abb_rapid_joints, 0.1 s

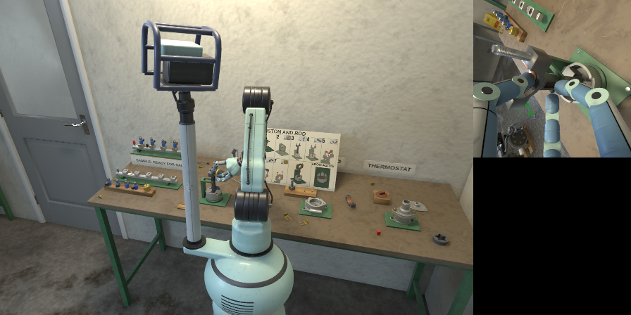R joints -10 20 131 81 51 29, 340 262 142, -1 79 -61, 1 -61 -79, 22, tips 0 -32 148, 10 6 147, -10 6 147. Torso joints 296. Base. Camera -926 -234 996, 83 26 -49, 28 -96 -3
MoveAbsJ [-10.2,20.2,131.0,80.8,50.9,29.1], vmax, fine, tool0;
g_MoveTo 21.6;
Set_thumb [0.0,-32.4,148.4];
Set_index [10.4,6.3,147.0];
Set_middle [-10.1,6.2,147.1];
Set_torso [296.2];
Set_base [0.0,0.0,0.0];

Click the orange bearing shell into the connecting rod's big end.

MoveAbsJ [-10.3,20.3,131.0,80.4,50.3,29.2], vmax, fine, tool0;
g_MoveTo 6.7;
Set_thumb [0.0,-22.2,145.9];
Set_index [10.3,6.2,147.0];
Set_middle [-9.9,6.3,147.1];
Set_base [0.1,0.0,0.0];
